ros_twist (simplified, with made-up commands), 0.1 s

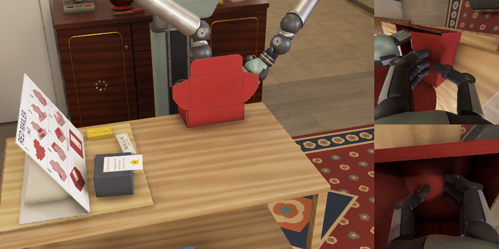R 482 -41 21, 1 0 -100, -100 0 -1, 27, tips 0 -23 145, 23 21 146, 0 21 146, -23 21 147. L 473 102 79, 1 -69 -72, -1 72 -69, 6, tips 0 3 135, 23 -23 147, 0 -21 146, -23 -22 147. Base. Camera 2059 -472 934, -84 20 -51, 24 97 -2

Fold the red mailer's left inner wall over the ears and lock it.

right_twist: {linear: {x: 0.000, y: 0.000, z: 0.000}, angular: {x: 0.00, y: 0.00, z: 0.00}}
right_gripper: {position: 0.030}
right_thumb: {thumb_x: 0.000, thumb_y: 0.000, thumb_z: 0.000}
right_index: {index_x: 0.000, index_y: 0.000, index_z: 0.000}
right_middle: {middle_x: 0.000, middle_y: 0.004, middle_z: 0.009}
right_ring: {ring_x: 0.000, ring_y: 0.000, ring_z: 0.000}
left_twist: {linear: {x: 0.000, y: 0.000, z: 0.000}, angular: {x: -0.01, y: -0.03, z: 0.00}}
left_gripper: {position: 0.058}
left_thumb: {thumb_x: 0.000, thumb_y: 0.040, thumb_z: -0.003}
left_index: {index_x: 0.000, index_y: 0.000, index_z: 0.000}
left_middle: {middle_x: 0.000, middle_y: 0.000, middle_z: 0.000}
left_ring: {ring_x: 0.000, ring_y: 0.000, ring_z: 0.000}
cmd_vel: {linear: {x: 0.000, y: 0.000}, angular: {z: 0.00}}
